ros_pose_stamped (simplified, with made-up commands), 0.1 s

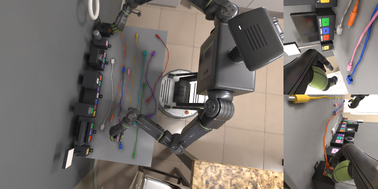R 653 -266 48, 76 15 -64, -16 99 4, 0, tips 17 38 124, 16 58 126, 7 45 63, -10 43 56, -22 42 51. L 502 462 65, -11 81 -58, -99 -16 -2, 8, tips 15 -30 124, 15 -63 125, 6 -44 74, -10 -40 66, -21 -39 59. Base. Camera 373 306 1131, 2 -14 -99, -99 -14 1
right_pose: {position: {x: 0.6527, y: -0.2661, z: 0.0481}, orientation: {x: -0.065, y: 0.903, z: 0.052, w: 0.422}}
right_gripper: {position: 0.0000}
right_thumb: {thumb_x: 0.0165, thumb_y: 0.0377, thumb_z: 0.1238}
right_index: {index_x: 0.0164, index_y: 0.0579, index_z: 0.1260}
right_middle: {middle_x: 0.0067, middle_y: 0.0450, middle_z: 0.0629}
right_ring: {ring_x: -0.0101, ring_y: 0.0433, ring_z: 0.0557}
right_little: {little_x: -0.0221, little_y: 0.0421, little_z: 0.0508}
left_pose: {position: {x: 0.5020, y: 0.4616, z: 0.0651}, orientation: {x: -0.678, y: 0.573, z: 0.343, w: 0.306}}
left_gripper: {position: 0.0082}
left_thumb: {thumb_x: 0.0149, thumb_y: -0.0301, thumb_z: 0.1243}
left_index: {index_x: 0.0153, index_y: -0.0629, index_z: 0.1254}
left_middle: {middle_x: 0.0065, middle_y: -0.0436, middle_z: 0.0740}
left_ring: {ring_x: -0.0100, ring_y: -0.0402, ring_z: 0.0660}
left_little: {little_x: -0.0210, little_y: -0.0387, little_z: 0.0591}
base: {forward: 0.0000, left: 0.0000, turn_left: 0.000}

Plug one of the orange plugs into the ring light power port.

right_pose: {position: {x: 0.6542, y: -0.2663, z: 0.0480}, orientation: {x: -0.064, y: 0.903, z: 0.052, w: 0.421}}
right_thumb: {thumb_x: 0.0173, thumb_y: 0.0571, thumb_z: 0.1165}
right_index: {index_x: 0.0195, index_y: 0.0360, index_z: 0.1171}
right_middle: {middle_x: 0.0066, middle_y: 0.0445, middle_z: 0.0636}
right_ring: {ring_x: -0.0102, ring_y: 0.0431, ring_z: 0.0558}
right_little: {little_x: -0.0215, little_y: 0.0416, little_z: 0.0513}
left_pose: {position: {x: 0.5022, y: 0.4618, z: 0.0648}, orientation: {x: -0.678, y: 0.573, z: 0.343, w: 0.306}}
left_gripper: {position: 0.0080}
left_thumb: {thumb_x: 0.0151, thumb_y: -0.0302, thumb_z: 0.1245}
left_index: {index_x: 0.0150, index_y: -0.0631, index_z: 0.1253}
left_middle: {middle_x: 0.0064, middle_y: -0.0442, middle_z: 0.0733}
left_little: {little_x: -0.0215, little_y: -0.0386, little_z: 0.0587}
base: {forward: -0.0001, left: 0.0001, turn_left: 0.000}
